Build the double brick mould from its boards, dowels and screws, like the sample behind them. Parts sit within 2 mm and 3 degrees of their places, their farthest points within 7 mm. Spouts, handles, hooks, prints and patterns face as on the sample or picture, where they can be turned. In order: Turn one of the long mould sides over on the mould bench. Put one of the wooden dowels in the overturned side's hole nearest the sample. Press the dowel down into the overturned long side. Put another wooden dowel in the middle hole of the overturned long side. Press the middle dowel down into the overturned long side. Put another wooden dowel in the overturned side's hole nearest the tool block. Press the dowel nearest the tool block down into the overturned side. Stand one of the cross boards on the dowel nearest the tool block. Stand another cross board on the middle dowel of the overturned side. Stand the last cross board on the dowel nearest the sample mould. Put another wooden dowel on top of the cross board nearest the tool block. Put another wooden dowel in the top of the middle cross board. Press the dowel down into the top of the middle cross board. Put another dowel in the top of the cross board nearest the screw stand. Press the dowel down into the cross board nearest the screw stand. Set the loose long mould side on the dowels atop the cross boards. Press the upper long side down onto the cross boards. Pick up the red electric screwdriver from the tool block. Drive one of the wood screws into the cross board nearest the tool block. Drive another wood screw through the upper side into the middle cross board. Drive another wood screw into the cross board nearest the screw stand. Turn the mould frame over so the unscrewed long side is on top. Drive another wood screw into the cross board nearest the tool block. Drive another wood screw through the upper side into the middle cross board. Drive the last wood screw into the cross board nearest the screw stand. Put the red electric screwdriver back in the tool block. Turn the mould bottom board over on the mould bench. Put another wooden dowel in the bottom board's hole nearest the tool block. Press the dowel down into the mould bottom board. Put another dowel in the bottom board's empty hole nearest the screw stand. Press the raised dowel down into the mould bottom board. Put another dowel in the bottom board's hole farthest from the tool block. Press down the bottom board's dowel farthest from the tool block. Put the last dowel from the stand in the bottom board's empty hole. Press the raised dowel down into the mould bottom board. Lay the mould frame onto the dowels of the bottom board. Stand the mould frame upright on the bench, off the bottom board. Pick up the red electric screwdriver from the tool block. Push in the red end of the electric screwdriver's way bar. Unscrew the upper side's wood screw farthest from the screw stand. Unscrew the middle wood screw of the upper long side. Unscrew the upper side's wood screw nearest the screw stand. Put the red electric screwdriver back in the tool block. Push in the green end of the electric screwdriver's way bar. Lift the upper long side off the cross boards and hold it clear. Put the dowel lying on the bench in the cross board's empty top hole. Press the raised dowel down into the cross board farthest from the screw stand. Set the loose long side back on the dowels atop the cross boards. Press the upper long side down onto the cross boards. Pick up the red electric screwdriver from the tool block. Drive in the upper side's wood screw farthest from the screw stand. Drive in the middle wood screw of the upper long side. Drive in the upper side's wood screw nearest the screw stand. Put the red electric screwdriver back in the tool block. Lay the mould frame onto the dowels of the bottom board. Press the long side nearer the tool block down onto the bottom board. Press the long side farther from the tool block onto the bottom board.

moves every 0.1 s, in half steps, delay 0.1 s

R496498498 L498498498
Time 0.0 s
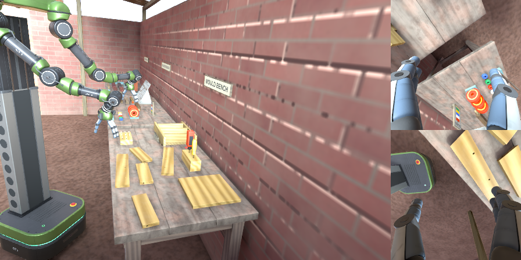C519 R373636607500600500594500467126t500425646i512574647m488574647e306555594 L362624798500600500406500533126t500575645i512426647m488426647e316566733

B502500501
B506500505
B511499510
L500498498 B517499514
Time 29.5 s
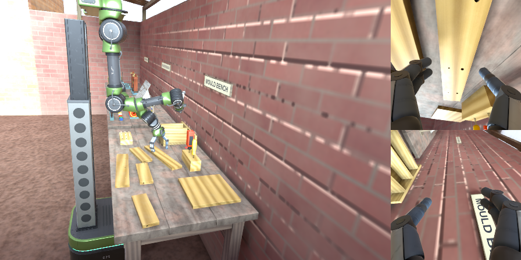C519 R484588657512499599500400499094t500444646i512555647m488555647e392585596 L451674650513597480581501559090t500554645i512447647m488447647e363584695

hold
hold
L498500500
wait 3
L464494532502486502500t500491500i500508500m500508500
L430488562504472506500t500488500i500511500m500512500
L401484586506462508500t500488500i500511500m500512500
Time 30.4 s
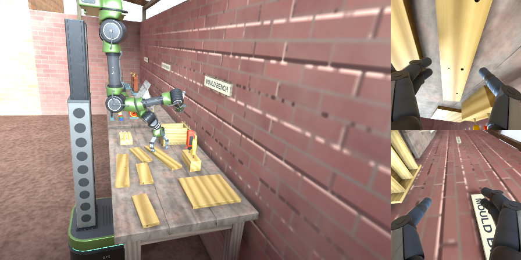C519 R484588657512499599500400499094t500444646i512555647m488555647e392585596 L450674651513597481580502560088t500553645i512448647m488448647e362585695

L395482592507460510500t500488500i500511500m500512500
L393482594507460510500t500488500i500512500m500512500
L395482592505460510500t500488500i500512500m500512500
L397482592505462510500t500488500i500512500m500512500
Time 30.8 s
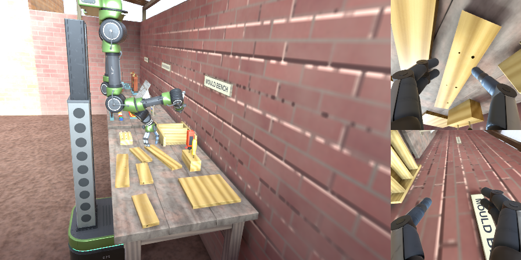C519 R484588657512499599500400499094t500444646i512555647m488555647e392585596 L432671667511598487564503577058t500537646i512462647m488463647e348585705

L397484592507462510500t500488500i500513500m500512500
L397484592507460510500t500488500i500513500m500512500
L397484590507460510500t500488500i500513500m500512500
L397482590507460510500t500495500
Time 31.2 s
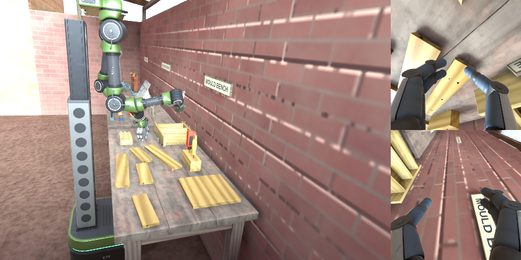C519 R484588657512499599500400499094t500444646i512555647m488555647e392585596 L415668683508599492544503590030t500523646i512476647m488476647e333582713

L395482590507460510500t500491497i500508498m500507498
L397482590507462510500t500497500i500504500m500503500
L403488586507464510500t500493497i500506498m500506498
L424510567504472508500t500483492i500514494m500514494
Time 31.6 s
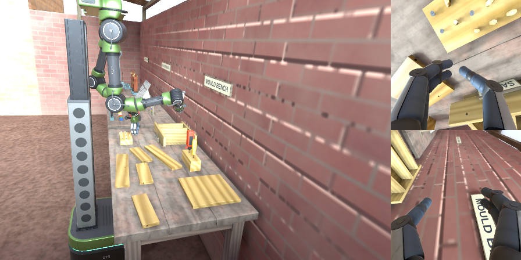C519 R484588657512499599500400499094t500444646i512555647m488555647e392585596 L394665702504600497518502598011t500513644i512487646m488486646e315575717

L449532545504480506500t500498499i500502499m500502499
L473532522t500491496i500508497m500507497
L488518509502496502500t500509505i500494503m500494503
Lt500500501i500501501m500500501
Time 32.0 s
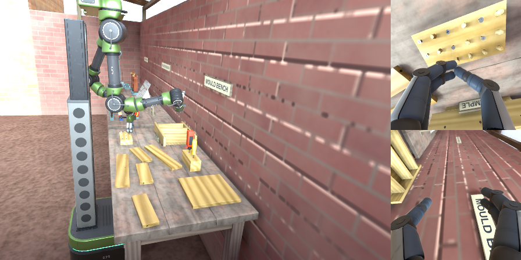C519 R484588657512499599500400499094t500444646i512555647m488555647e392585596 L386668709501600499507500600000t500506641i512493644m488492643e311573713

Lt500508504i500494503m500495503
L500500500
hold
hold
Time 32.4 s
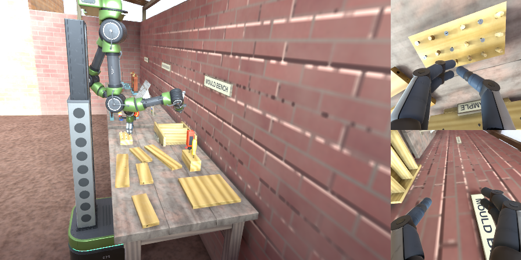C519 R484588657512499599500400499094t500444646i512555647m488555647e392585596 L386669709500600500506500600004t500511644i512490646m488489646e311573713

L500504500
L500510500
L500516500
L500518500
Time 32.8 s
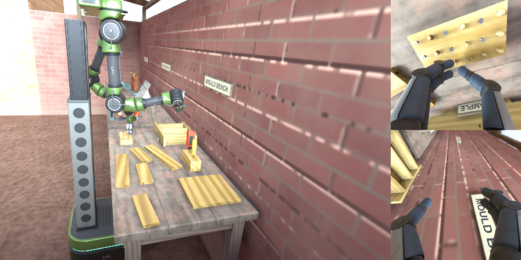C519 R484588657512499599500400499094t500444646i512555647m488555647e392585596 L386671710500600500507500600007t500513645i512488647m488488646e312574713

L498518500
L498516500
L498512498
L500508498
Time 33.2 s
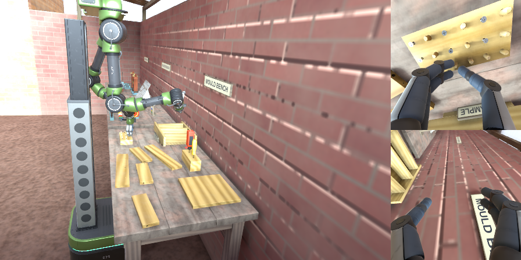C519 R484588657512499599500400499094t500444646i512555647m488555647e392585596 L386674710500600500506500600007t500513645i512488647m488488646e313574712

L500504498
hold
hold
hold
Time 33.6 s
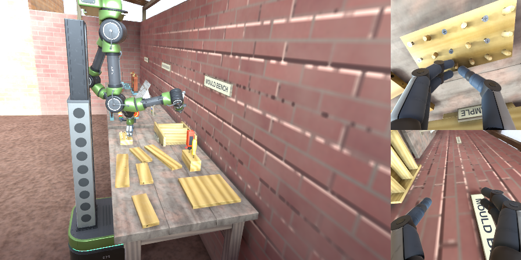C519 R484588657512499599500400499094t500444646i512555647m488555647e392585596 L386674709500600500507500600007t500513645i512488646m488488646e313575712

Lt500496500i500505500m500504500
hold
hold
Lt500501500i500501500m500504500
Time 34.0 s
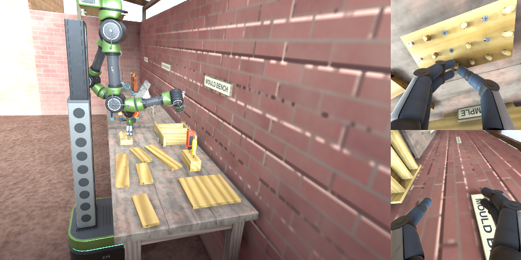C519 R484588657512499599500400499094t500444646i512555647m488555647e392585596 L386674709500600500507500600002t500510645i512491647m488492646e313575712

Li500500499m500504500
Lt500499500i500502499m500499500
Li500501500m500498500
hold
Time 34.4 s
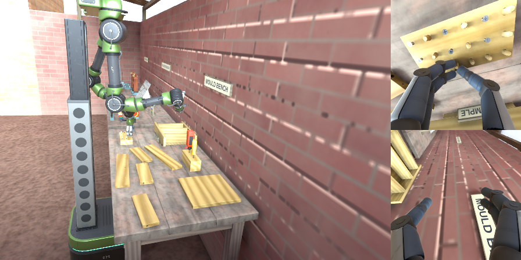C519 R484588657512499599500400499094t500444646i512555647m488555647e392585596 L386674709500600500506500600002t500511645i512491647m488493646e313575712

hold
Li500502499
L498494500
L498478500
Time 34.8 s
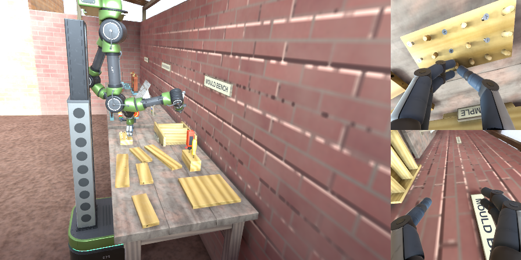C519 R484588657512499599500400499094t500444646i512555647m488555647e392585596 L386674709500600500507500600002t500510646i512491647m488492646e313575712

L506462494
L523450483
L548452465
L577462445
